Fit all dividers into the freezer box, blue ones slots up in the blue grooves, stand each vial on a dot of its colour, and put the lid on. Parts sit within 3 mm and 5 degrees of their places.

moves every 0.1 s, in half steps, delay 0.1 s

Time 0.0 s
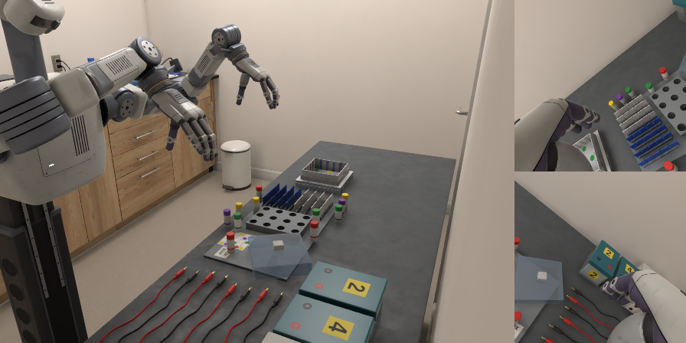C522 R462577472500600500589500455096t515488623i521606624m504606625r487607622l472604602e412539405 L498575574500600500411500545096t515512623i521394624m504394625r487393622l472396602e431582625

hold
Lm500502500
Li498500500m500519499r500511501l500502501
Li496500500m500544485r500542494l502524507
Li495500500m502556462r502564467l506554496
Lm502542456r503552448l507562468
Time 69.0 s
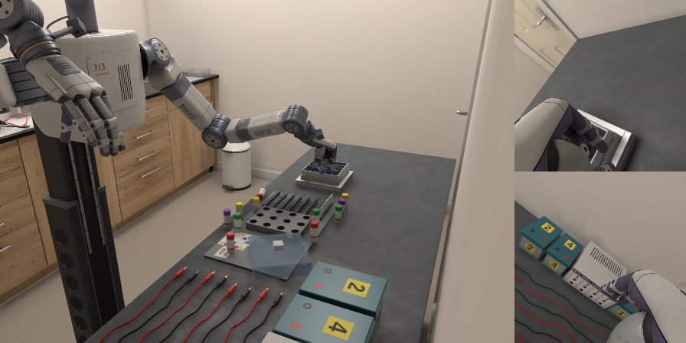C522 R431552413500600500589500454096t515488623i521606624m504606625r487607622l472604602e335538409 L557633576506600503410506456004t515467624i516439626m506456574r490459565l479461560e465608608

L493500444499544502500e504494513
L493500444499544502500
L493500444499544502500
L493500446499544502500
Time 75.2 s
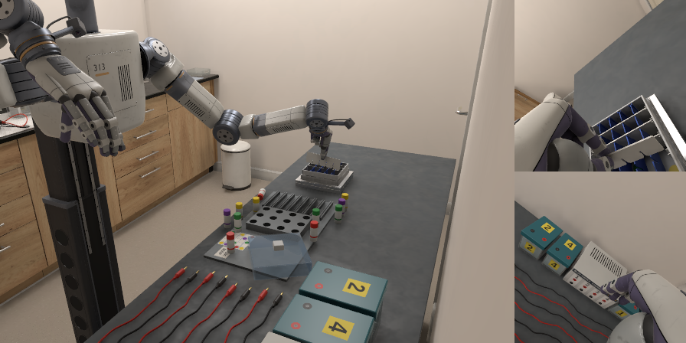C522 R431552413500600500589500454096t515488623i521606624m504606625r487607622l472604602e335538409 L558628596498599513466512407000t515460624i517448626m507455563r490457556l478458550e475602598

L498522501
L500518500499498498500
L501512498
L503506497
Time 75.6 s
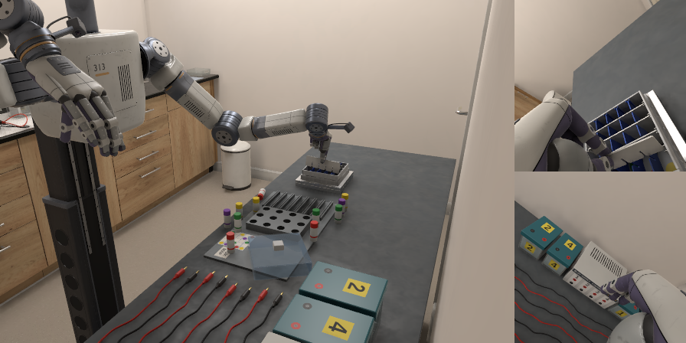C522 R431552413500600500589500454096t515488623i521606624m504606625r487607622l472604602e335538409 L558631596499599513468512406000t515460624i517448626m507455563r490457556l478458550e475603598

L502506499496500495500e494502510
L498508501493500490500
L495512504493500490500
L497514503496500493500
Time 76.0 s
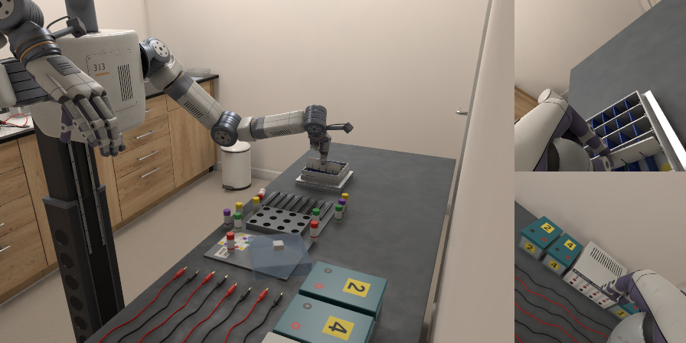C522 R431552413500600500589500454096t515488623i521606624m504606625r487607622l472604602e335537409 L558633595503599511468511406000t515460624i517448626m507455563r490457556l478458550e473603599

hold
Lt503491497
hold
hold
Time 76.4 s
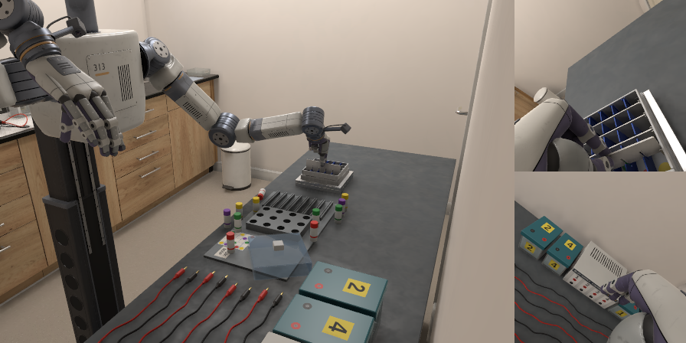C522 R431552413500600500589500454096t515488623i521606624m504606625r487607622l472604602e335537409 L558634596505599510468511406000t515460625i517448626m507455563r490457556l478458550e472605600

hold
L500510500
L500520500
L498532501
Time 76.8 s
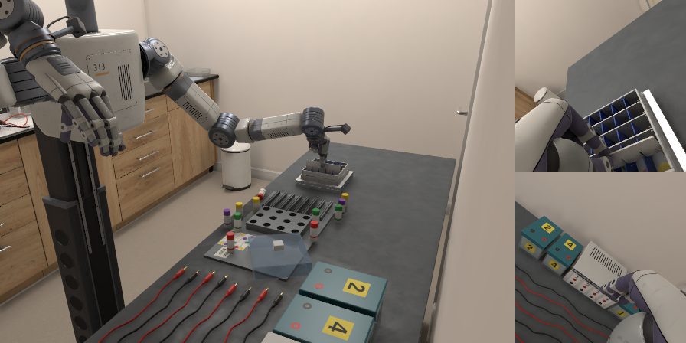C522 R431552413500600500589500454096t515488623i521606624m504606625r487607622l472604602e335537409 L557635596505599510469511406000t515460624i517448626m507455563r490457556l478458550e472605600

L500536500
L500532500
L500522500t502493498i501507498
L500510500t501498499i500502499
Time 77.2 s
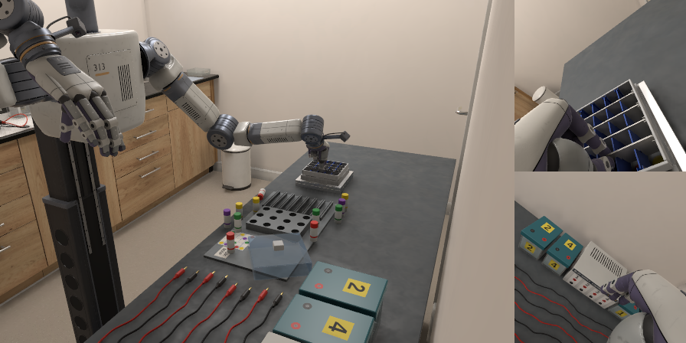C522 R431552413500600500589500454096t515488623i521606624m504606625r487607622l472604602e335537409 L557641596505599510468511406000t516460625i517448626m507455563r490457556l478458550e470606599

Lt500501500i500499500
L501498502t500503500i500497500
L501494502t500504500i499493501
L502480499500504500500t500507500i498485501m500501505r500502504l500502504
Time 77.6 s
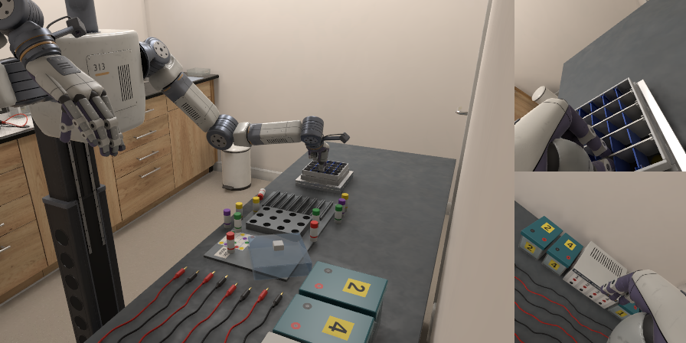C522 R431552413500600500589500454096t515488623i521606624m504606625r487607622l472604602e335537409 L557642596505599510468511406000t515463625i517449626m507455563r490457556l478458550e470606599

L502466491498508501500t500503500i498490499m500501506r500501503l500501503
L506460469498520501500t500512499i499485498m500500506r500502507l501502506
L512464445496532501500t500509500m499499504l500501503
L517476427497540503500i499493500m499499503r500501503l500500503
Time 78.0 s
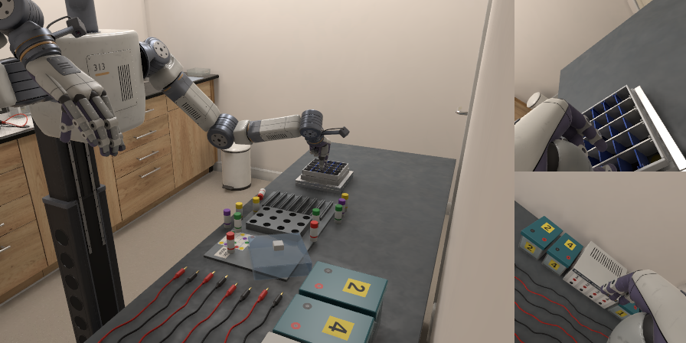C522 R431552413500600500589500454096t515488623i521606624m504606625r487607622l472604602e335537409 L558636593506600508461510409011t515471625i516435625m507456569r490459561l478460555e470606600

L517484420495540504500t500503500r500500502l500500502
L517494419495540505500m500500502r500500502
L517498419497542503500
L518500416497542503500r500500502l500500501e514490482
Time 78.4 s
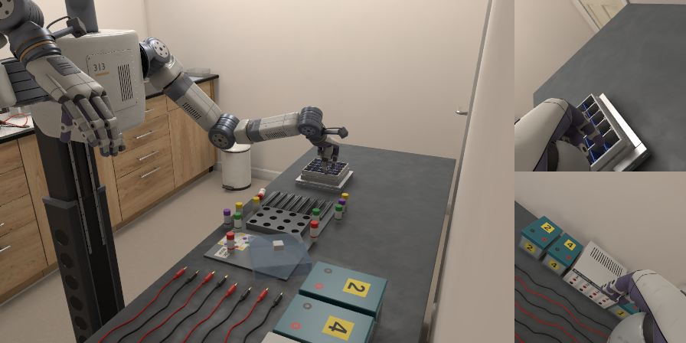C522 R431552413500600500589500454096t515488623i521606624m504606625r487607622l472604602e335537409 L561633578504600504438506422019t515476624i515430625m506455572r490460564l478460558e472605597

L517500419497542505500m500500501
L519500418497540505500m500500501
L519502418497540505500l501500501
L517504419497540505500m500501501
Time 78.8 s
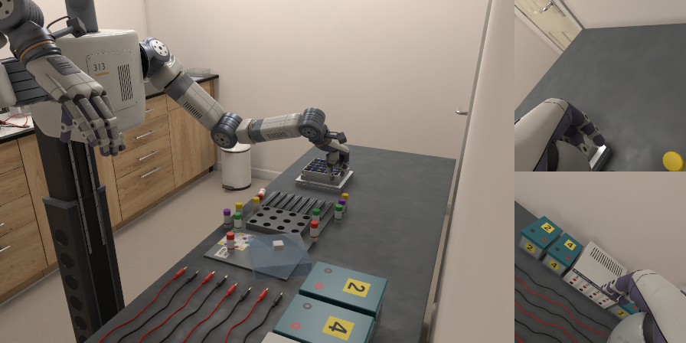C522 R431552413500600500589500454096t515488623i521606624m504606625r487607622l472604602e335537409 L565633562502600502419503441019t515476624i515430625m506456573r490460566l478460559e475603593

L517506425497538503500l501501501
L513508442499528502500m500501501
L508510462498516501500m500500501
L503506482
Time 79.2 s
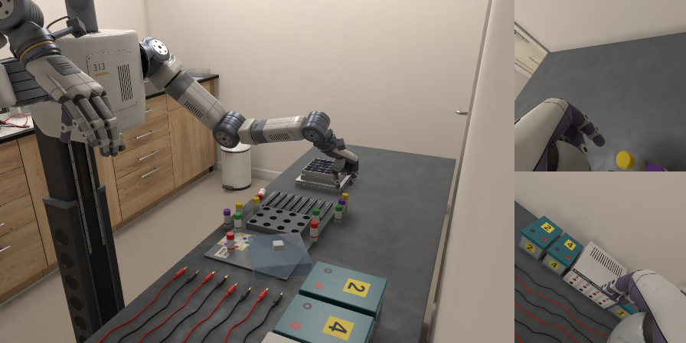C522 R431552413500600500589500454096t515488623i521606624m504606625r487607622l472604602e335537409 L568635549500600501408500461018t515476624i515430625m506457574r490460566l479461560e477601587

hold
L500502500500500500500
L500500500
hold
L500504500500506500500t500497500i500502500
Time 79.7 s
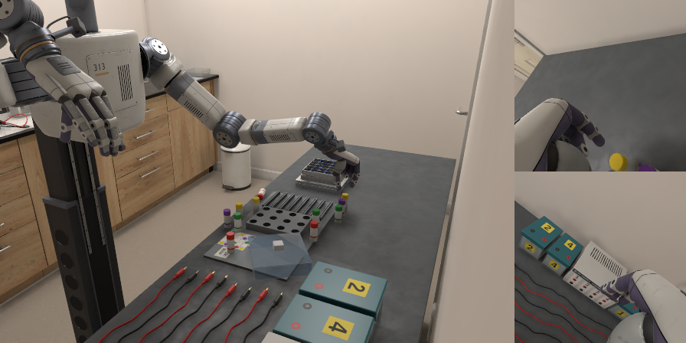C522 R431552413500600500589500454096t515488623i521606624m504606625r487607622l472604602e335537409 L568635548500600500408500462018t515476624i515430625m506457574r490460566l479461560e478600586

L502512499500516500500t500493499i501506499m500500498r500500499l500500499
L501524502500524500500t500498500i500502500m500499500r499500500l500499500
L501530502500526500500t501494499i501506499m500500499r500500499l500500499
L501530502500520500500t500497501i500502501m500500501r500500501l500500501
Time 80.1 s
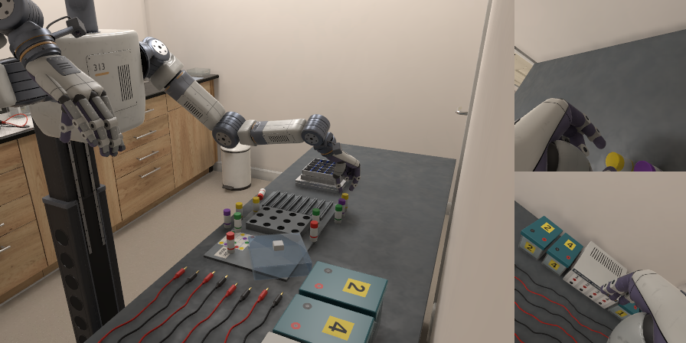C522 R431552413500600500589500454096t515488623i521606624m504606625r487607622l472604602e335537409 L568638547500600500404500472012t515472624i515433625m506456573r490460565l479461559e477601588

L500526500t500497500i500503500m500500501
L499518498t499498501i499502501
Lt500499500i500501500
L500494500t500495499i500505499m500500499r500500499l500500499
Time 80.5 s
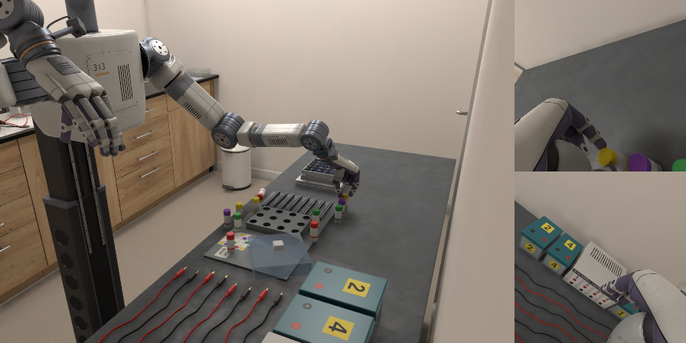C522 R431552413500600500589500454096t515488623i521606624m504606625r487607622l472604602e335537409 L568642548500600500402500478009t515470625i515435626m506456574r490460566l479461560e476602590

L500474500t501490497i501510497m500500497r500500497l500500497
L502446506t501487496i501512496l501500497
L501414510i502512496m500500497r500500497
L501402533t501487496i502513496m500500497r500500497l501499497
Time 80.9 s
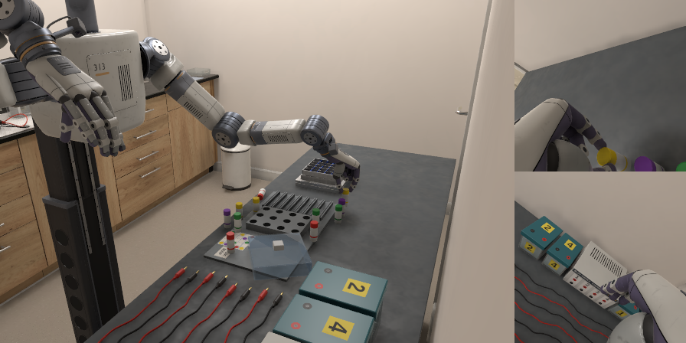C522 R431552413500600500589500454096t515488623i521606624m504606625r487607622l472604602e335537409 L568636548500600500402500478006t515468624i515437625m506456571r490460564l479461557e476602590

L501410562m500500497r500500497e516482550
L501436593m500500497r500500497
L502460612500500500500m500500497r500500497l500500498
L500482620
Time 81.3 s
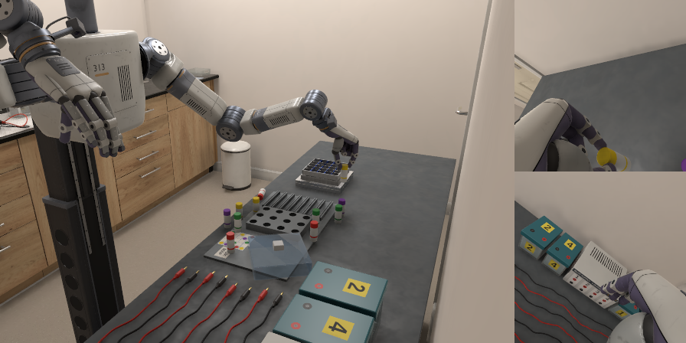C522 R431552412500600500589500454096t515488623i521606624m504606625r487607622l472604602e335538409 L568620560501600500402501478006t515468624i515437625m507456568r490460560l479460555e479599598

L501494622m500500497r500499497l500500498
L500498620
L500500620m500500497l500499498
L501500622
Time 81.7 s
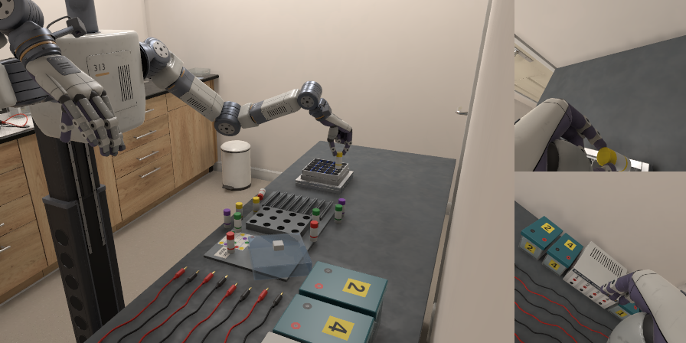C522 R431552413500600500589500454096t515488623i521606624m504606625r487607622l472604602e335538409 L568619583501600500402501478006t515468624i515437625m507456565r491459557l479460552e475598613

L501502622501500498500m500499498r499499499
L501502616
L501504601
L501506579r500498499l500499500
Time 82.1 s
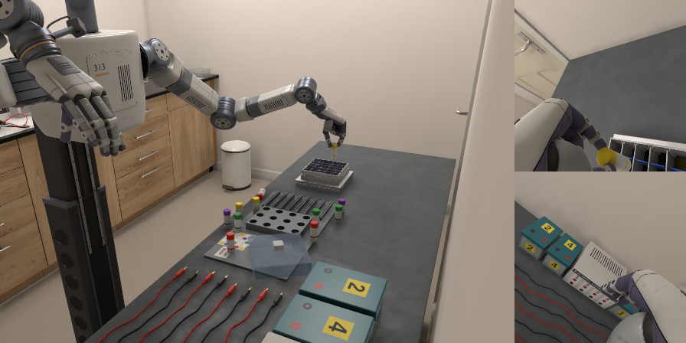C522 R431552413500600500589500454096t515488623i521606624m504606625r487607622l472604602e335538409 L568619606502600501402502479007t515468624i515437625m507455562r490458556l478459551e469596627

L501510556
L500510531
L499506513e495496512
hold
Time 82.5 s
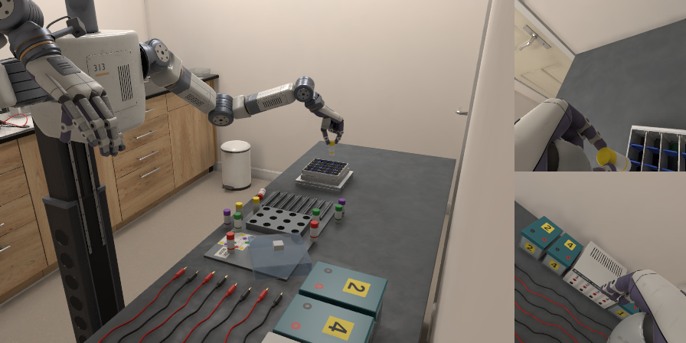C522 R431552413500600500589500454096t515488623i521606624m504606625r487607622l472604602e335538409 L568621616501600501402502479007t515468624i515437625m507455562r490457556l478458551e466595632

hold
hold
L500516500499500502500
L498532501497500503500
L498550501
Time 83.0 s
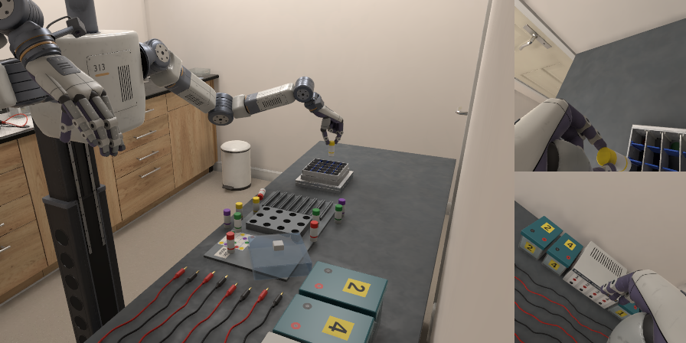C522 R431552413500600500589500454096t515488623i521606624m504606625r487607622l472604602e335538409 L568622616501600501402501478007t515468624i515437625m507455562r490457556l478458551e466594633

L498556501
L500558500
L500554500
L500540500
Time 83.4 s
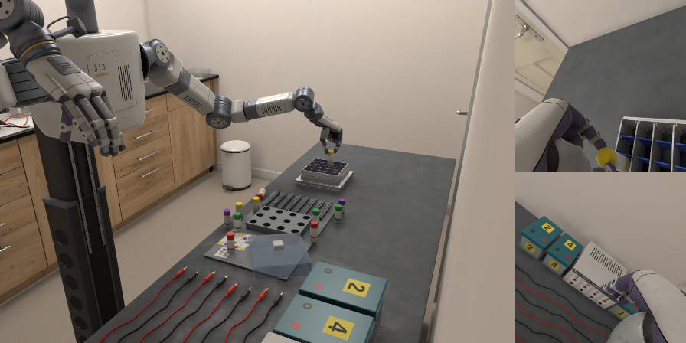C522 R431552413500600500589500454096t515488623i521606624m504606625r487607622l472604602e335538409 L568632616500600499402500478007t515468624i515437625m507455562r490457556l478458551e464597632

L500528500
L500514500
hold
hold
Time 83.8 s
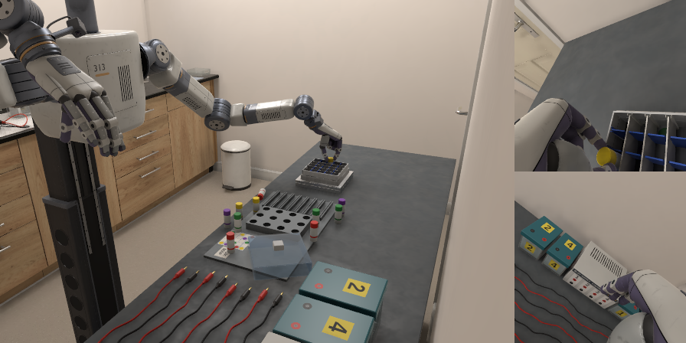C522 R431552413500600500589500454096t515488623i521606624m504606625r487607622l472604602e335538409 L568638616500600499402500478007t515468624i515437625m507455562r490457556l478458551e463599630

hold
L500504500t500490497i501510497
Lt500497499i500503499
L500502500t500501500i500499500
L500496500t500503500i500497500
L499482498t500504500i500496500
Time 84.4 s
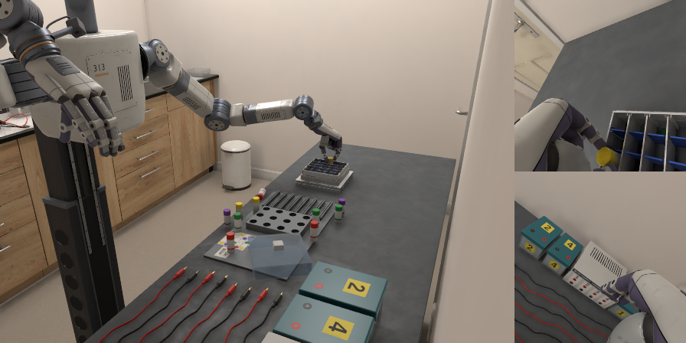C522 R431552413500600500589500454096t515488623i521606624m504606625r487607622l472604602e335538409 L568638616500600499402500478009t515469624i515435625m507455562r490457556l478458551e463599630

L501464489t500501500i500499500
L498456457t500505500i500497500m500501503r500501502l500501501
L496460420m500501506r500504504l501502505
L492474390501500502500i500497500m500500507r500501505l500501503
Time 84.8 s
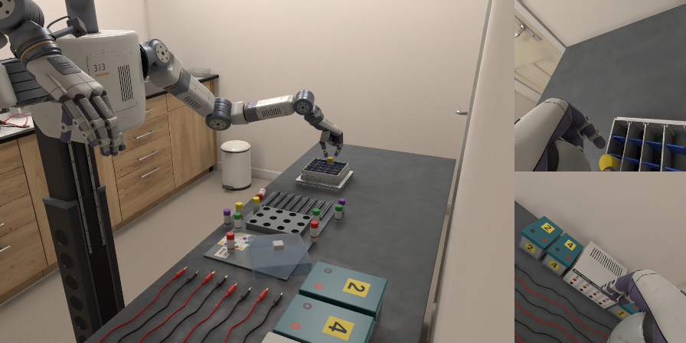C522 R431552413500600500589500454096t515488623i521606624m504606625r487607622l472604602e335538409 L568632611500600499402500478014t515473624i515432625m507456564r490457557l478459552e464598630

L493486379t500502500m500500506r500501503l501502504
L493496377m499500506r500499504l501502503
L493500377m500501504
L493500377m500500503r500499503l500500502
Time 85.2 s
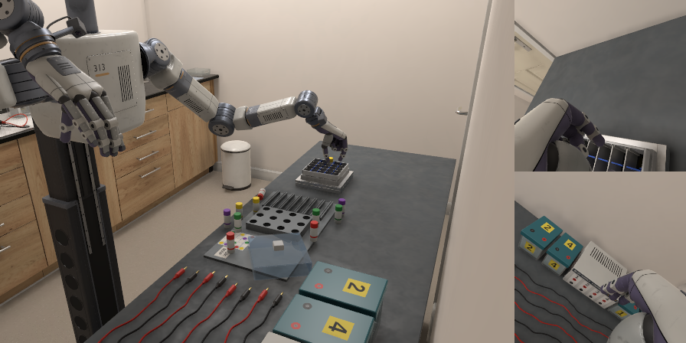C522 R431552413500600500589500454096t515488623i521606624m504606625r487607622l472604602e335538409 L566629589500600500402500478018t515476624i515430625m506456572r490459562l479461557e469601620

L493500377r500500502
L493500377l500500501
L495500377r500501501l500500502
L493504377r500501501
